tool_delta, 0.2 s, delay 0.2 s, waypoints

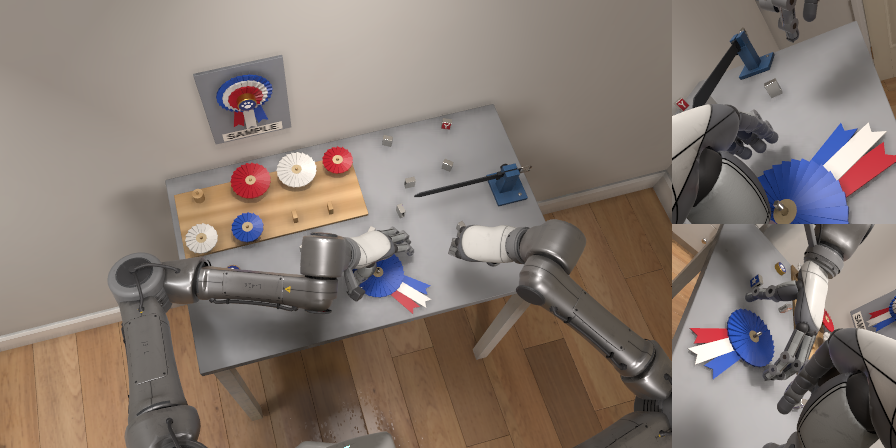R 256 1216 498, 2 95 33, -99 -4 16, 16, tips 15 28 134, 16 74 136, 7 47 80, -11 44 71. L 85 1303 492, 12 99 -9, -76 4 -64, 104, tips 7 24 126, 25 -126 126, 7 -126 127, -11 -127 123. Base. Camera 1328, -1 91 42, 100 1 0

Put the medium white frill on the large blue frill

R500501499500500500501t499499500i500500500m500500500r500500500 L504499475500500500500t500501499i500500500m500499499r500499500 B499501500
